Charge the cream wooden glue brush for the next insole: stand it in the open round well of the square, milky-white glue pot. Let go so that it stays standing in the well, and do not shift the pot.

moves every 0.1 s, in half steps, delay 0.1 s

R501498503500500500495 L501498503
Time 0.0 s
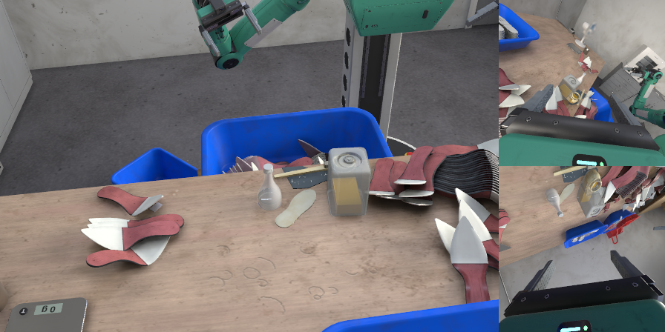C541 R481651545544542421590474536110e464705638 L620642510412536470457462582110e725681570

R509508497499492504500
R520526487501482510492
R529540478501472513500
R532548473502466516495
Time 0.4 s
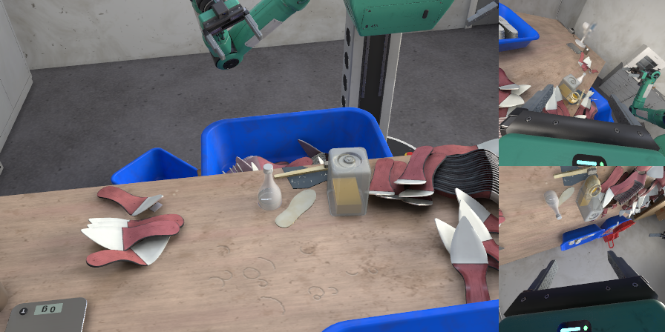C541 R483654543549544425587478544099e464705638 L620642510412536470457462581110e725681570

R532550473501464517500 L503498502
R532550473501464517494
R531550475501464517500
R531552475501466517494
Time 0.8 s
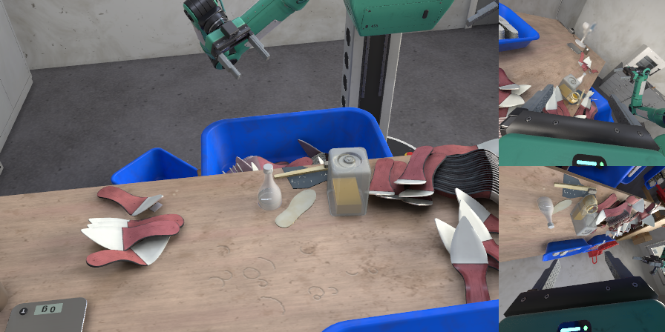C541 R490665536561552440575487565088e462703635 L620642510412536470457462581110e725681570

R531552475501466517500
R530552476502464518494
R527552477502464518500
R527552477501466517497
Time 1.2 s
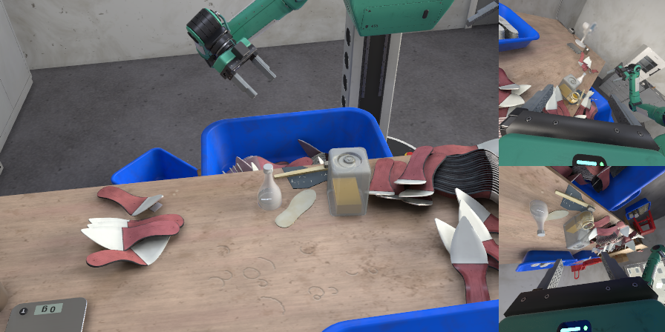C541 R497679529568562460553496585076e456697628 L620642510412536470457462581110e725681570

R527554477501466517500
R527554477501464517500
R524554478501464517500
R521554478500466519500
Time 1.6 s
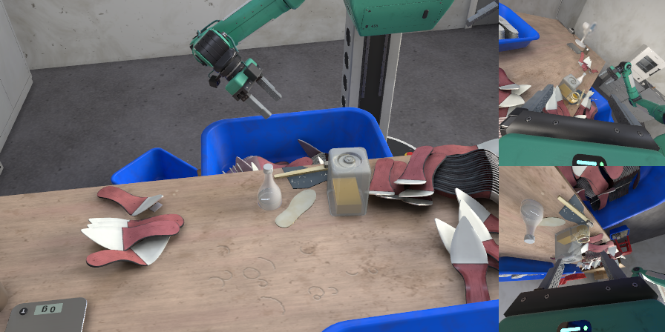C541 R502689525568570477532500595073e453692622 L620642510412536470457462581110e725681570

R521554478500466519500
R522554481501466517500
R522556481501464517500
R519558482501464517500
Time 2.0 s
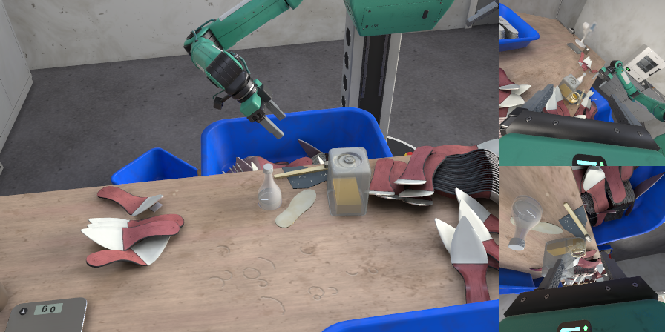C541 R506702520562578494507502600073e450686611 L620642510412536470457462581110e725681570

R515552484501468517500
R513544487500474514500
R510532492501480510500
R506522494500488507500
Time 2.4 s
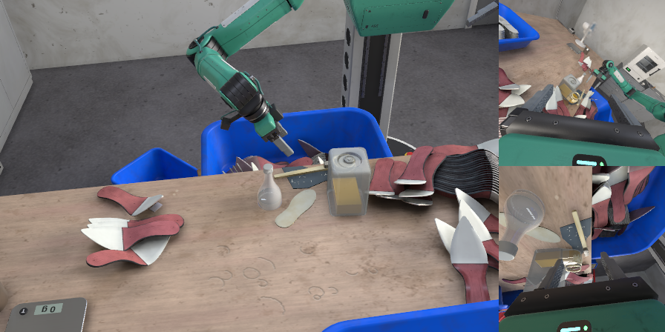C541 R509713516552585508484501599073e453686599 L620642510412536470457462581110e725681570

R504510498499494504500
R502504501499496502500
hold
hold
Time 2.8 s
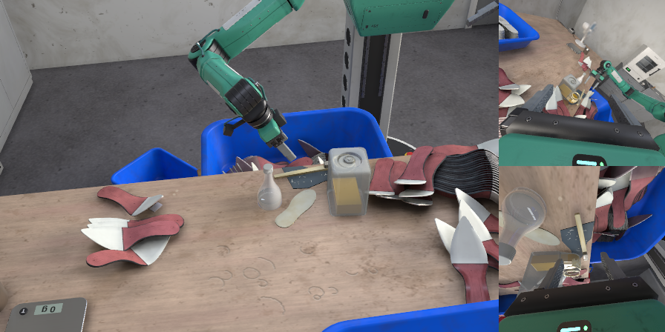C541 R510715515550586511479500598073e454688596 L620642510412536470457462582110e725681570

R502498501
hold
hold
hold
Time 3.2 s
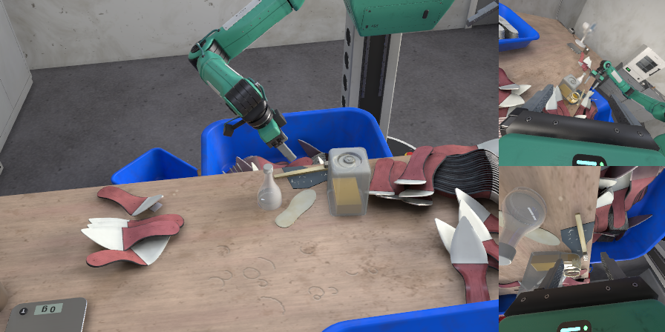C541 R510716515550586511479500598073e454688596 L620642510412536470457462581110e725681570

hold
hold
R502496504
hold
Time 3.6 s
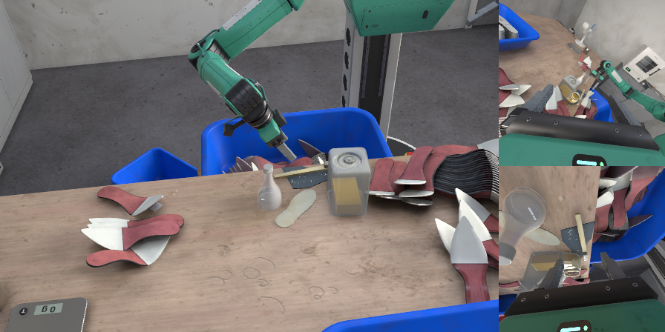C541 R510715515550586511479500598073e454688596 L620642510412536470457462581110e725681570

hold
R505502503500500500484
R522528510501500498500
R541558515501502496472e522538510
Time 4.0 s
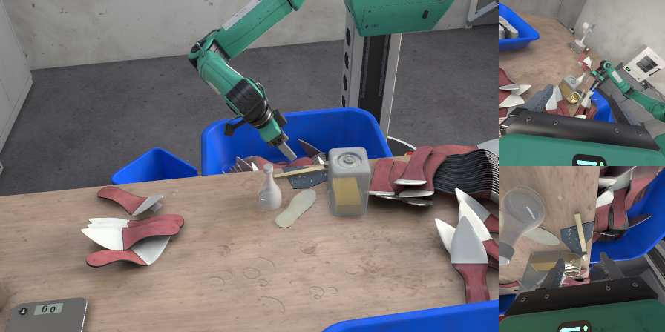C541 R512718516550586511479500598057e455689597 L620642510412536470457462582110e725681570

R548576517501502496500e527548513
R547578516501502496500e527544513
R535566513e522534510
R522550510
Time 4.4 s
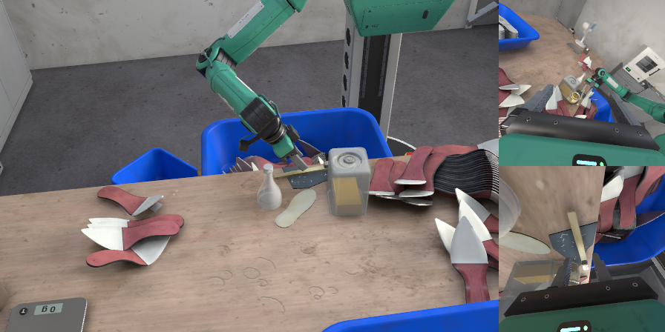C541 R520732518553584511480500598042e459696599 L620642510412536470457462581110e725681570

R511530505
R506514502
hold
R501500503
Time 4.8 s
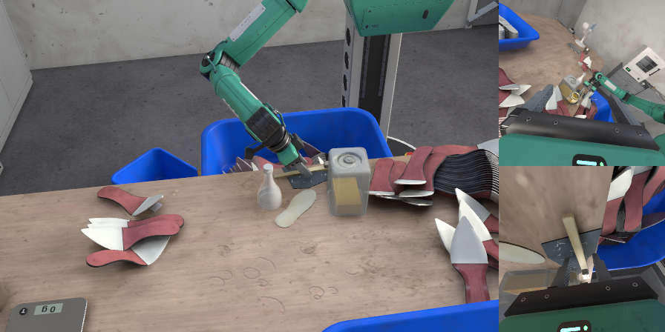C541 R523738519553584511480500598042e461699601 L620642510412536470457462581110e725681570

R501498503500500500460
R501498503500500500460
R501498503500500500468
R501498503
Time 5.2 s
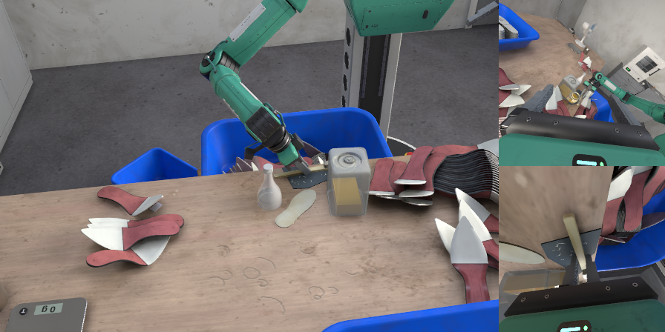C541 R523738519553584511480500598015e461699601 L620642510412536470457462581110e725681570

hold
hold
hold
hold
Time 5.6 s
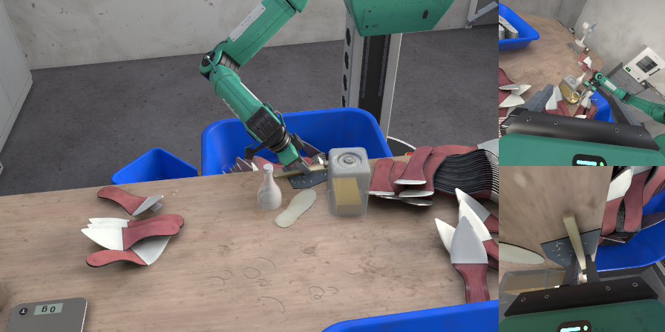C541 R523738519553584511480500598015e461699601 L620642510412536470457462581110e725681570

hold
hold
R500478500496498502500
R500458500491492506500
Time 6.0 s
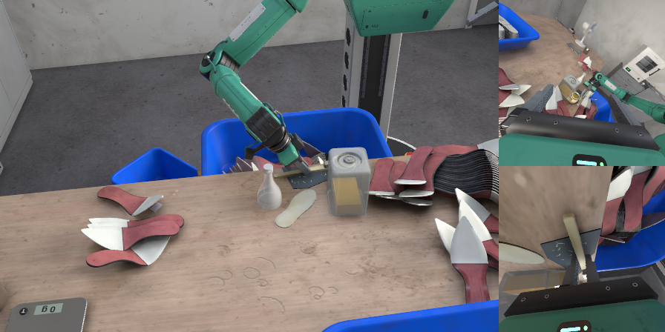C541 R523738519553584511480500598015e461699601 L620642510412536470457462581110e725681570

R500444500485486512500
R503440499482482517500
R505440496478478519500
R510442495478478519500
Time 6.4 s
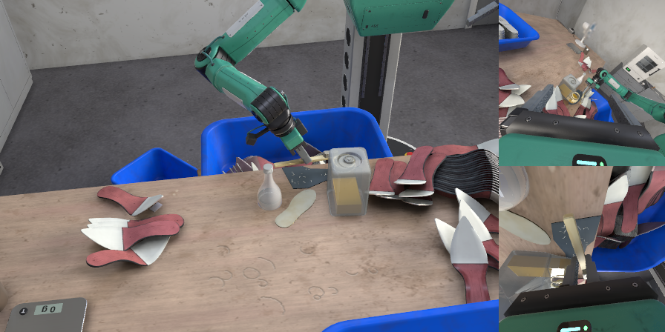C541 R523725518542591505467510594015e458693597 L620642510412536470457462582110e725681570

R513444494478478519500
R513448494477478521500e502488471
R516452494475478520500e508492469
R520454491476478518500
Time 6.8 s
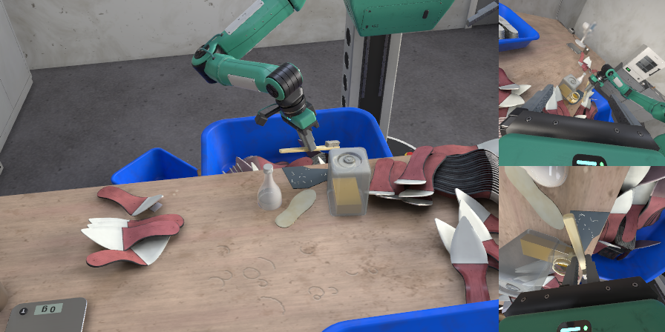C541 R525715517529596496452518586015e457690593 L620642510412536470457462581110e725681570

R523456491478478519500
R524458492478478519500
R524462492477478521500
R524464492477478521500
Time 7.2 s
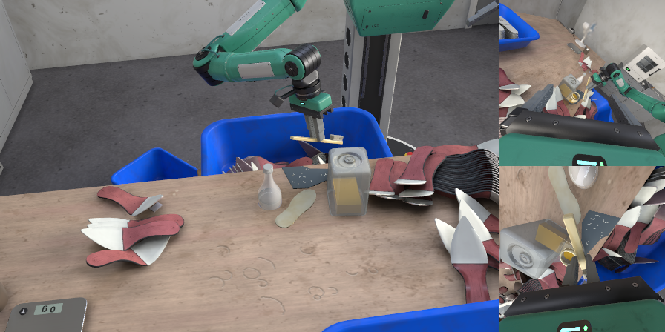C541 R530706515517597483436524573015e459688586 L620642510412536470457462581110e725681570

R525466490476478518500
R527468489476478518500
R528472490477478521500
R527474491477478521500e512486467
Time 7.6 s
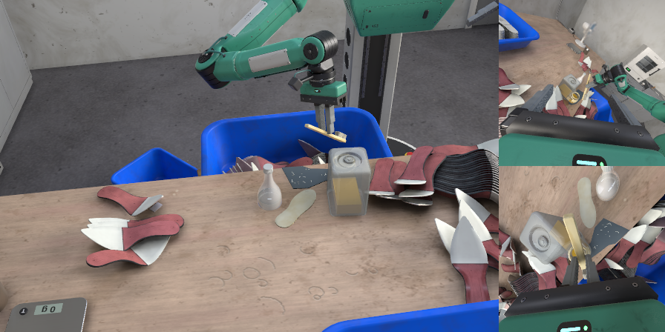C541 R535700512507595469422525557015e461686579 L620642510412536470457462581110e725681570

R524476492476478518500e503474473
R523478491476478518500e504478476
R522482493478478519500
R523484491477478521500
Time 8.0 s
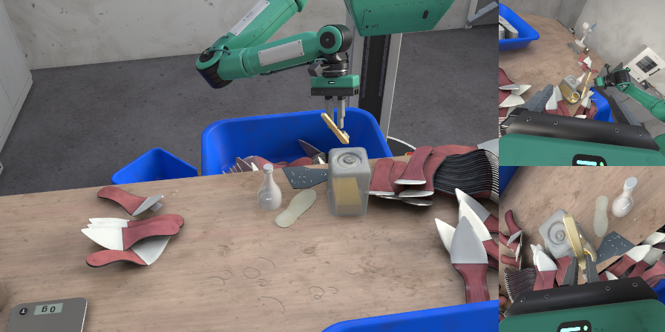C541 R540695510499588453411520540015e463682573 L620642510412536470457462581110e725681570

R520486491475478520500
R519490493476478518500
R515500495478478519500
R512506496478478519500
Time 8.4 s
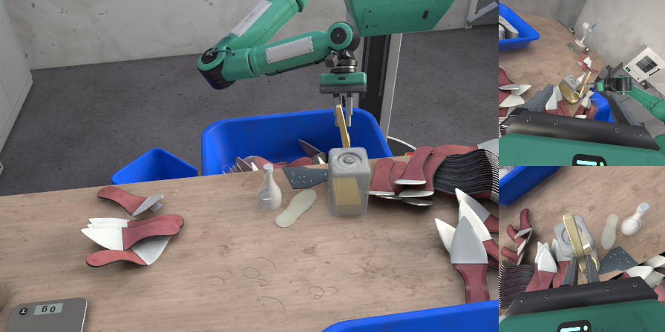C541 R544693508496579439403512522015e464681570 L620642510412536470457462581110e725681570

R508510495480482516500
R504510498484486513500
R503510499489488510500
R502506501491492506500
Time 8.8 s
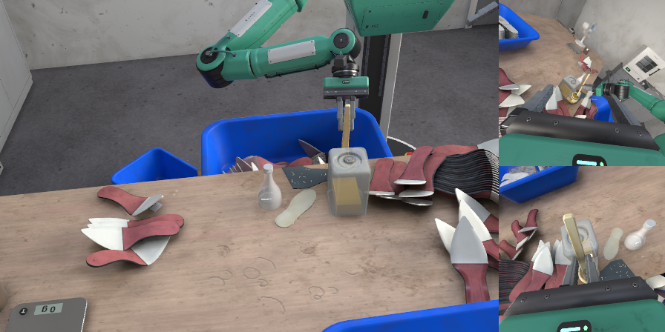C541 R546696507496569428400502507015e462681573 L620642510412536470457462582110e725681570

R502502501
R501500503499498502500
hold
hold
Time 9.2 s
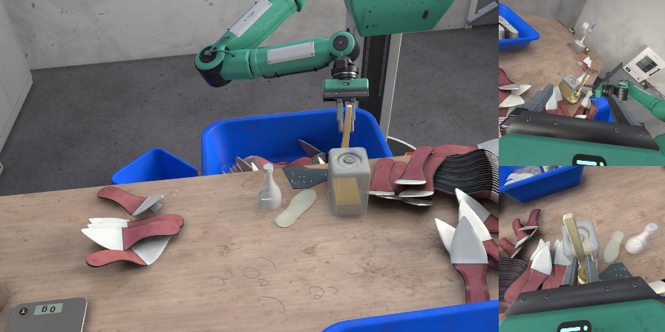C541 R546697507496567426400500505015e462681574 L620642510412536470457462581110e725681570

hold
R500514500500496500509
R501532498502492501500
R499544497506492502500
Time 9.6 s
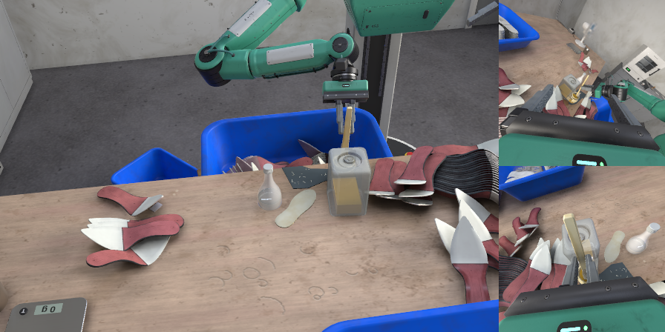C541 R546699507497568426400500503015e461681574 L620642510412536470457462582110e725681570

R499548497509496501500
R500548500513500499500
R501544503514500500509
R500536507516500501500
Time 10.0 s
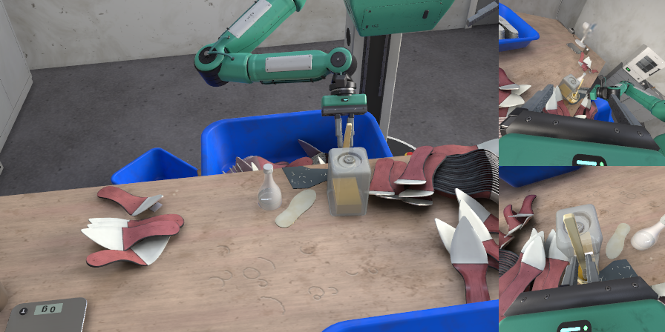C541 R546709506499573432400500501015e461683576 L620642510412536470457462581110e725681570

R501528510514500500500
R500524507510500499500
R499524504
R501518498
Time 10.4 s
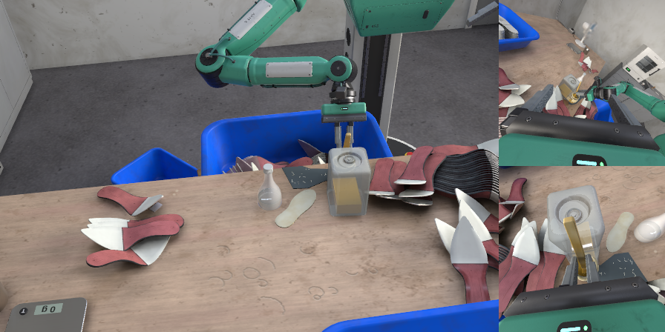C541 R546716507499579438400499501016e461684576 L620642510412536470457462581110e725681570

R502514494
R502510494
R499506497502500501509
hold
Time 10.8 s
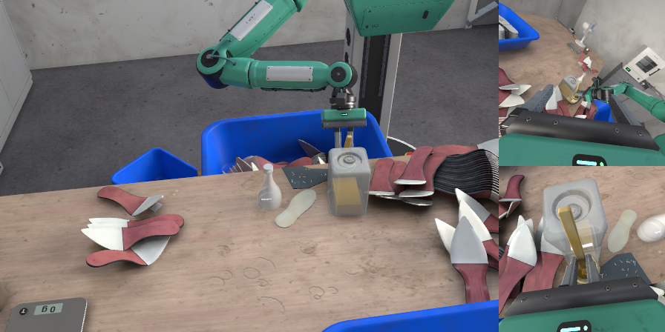C541 R546719505499579439400499501016e462685577 L620642510412536470457462581110e725681570

R500498500500500500500
hold
hold
hold
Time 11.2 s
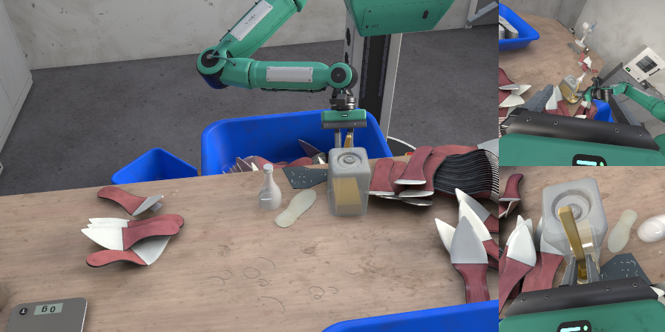C541 R546719505499579439400499501016e462685577 L620642510412536470457462581110e725681570

R501498503
hold
hold
hold
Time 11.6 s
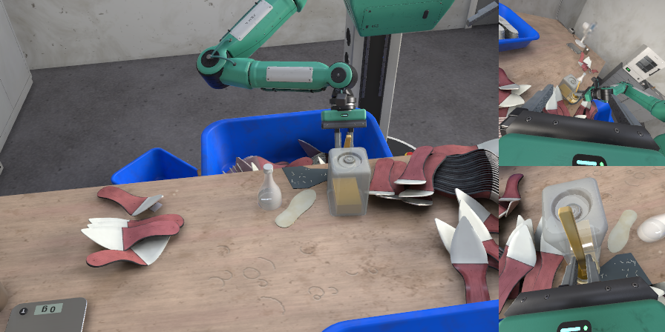C541 R546719505499579439400499501016e462685577 L620642510412536470457462581110e725681570

R499498502500500500512
hold
hold
hold
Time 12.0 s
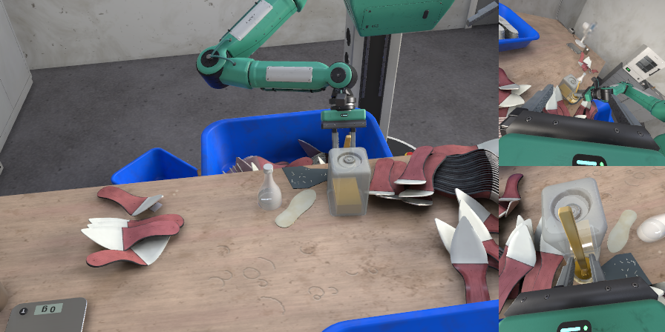C541 R546719505499579439400499501028e462685577 L620642510412536470457462581110e725681570

hold
hold
R502484518500500500509
R502468537500500500520
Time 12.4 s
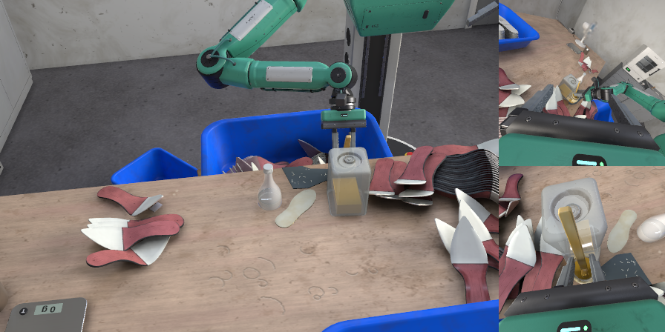C541 R546719506499579439400499501028e462685577 L620642510412536470457462581110e725681570

R502450556
R501440565500500500507
R501440565
R500450555e497494501
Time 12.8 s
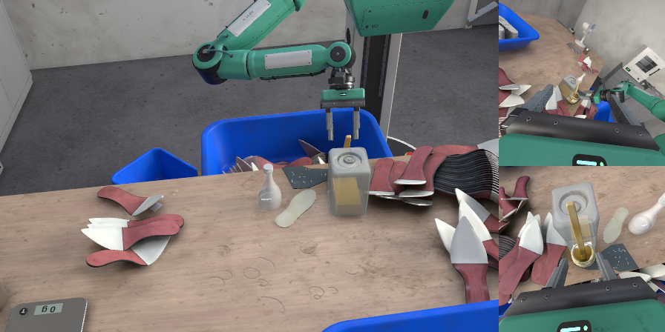C541 R546708517499579439400500500055e459682578 L620642510412536470457462582110e725681570

R500468536
R501484520
R502492508
hold
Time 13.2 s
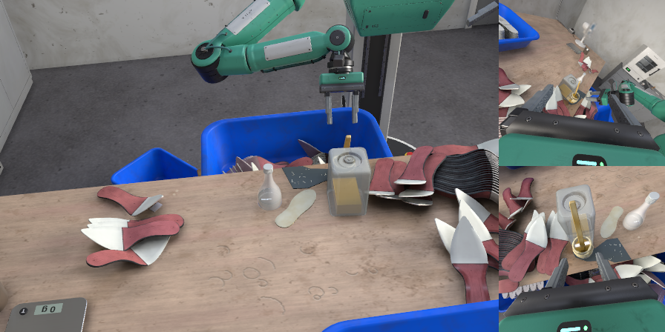C541 R546703524499579439400499501055e459681578 L620642510412536470457462581110e725681570

hold
hold
hold
hold
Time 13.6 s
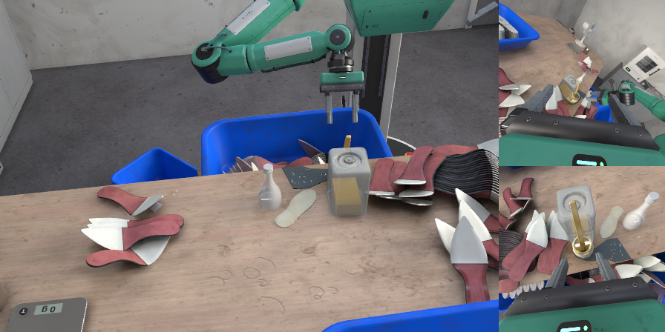C541 R546702524499579439400499501055e459681578 L620642510412536470457462582110e725681570

hold
hold
hold
hold
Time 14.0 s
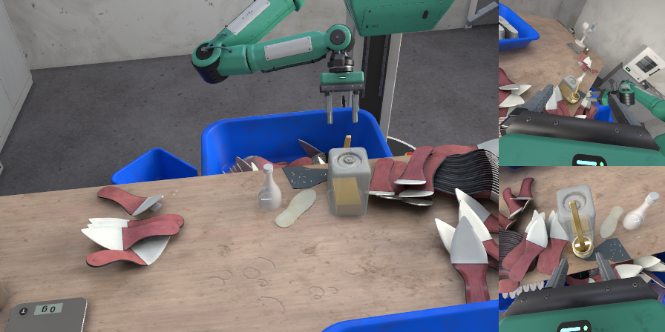C541 R546702524499579439400499501055e459681578 L620642510412536470457462582110e725681570

hold
hold
hold
hold
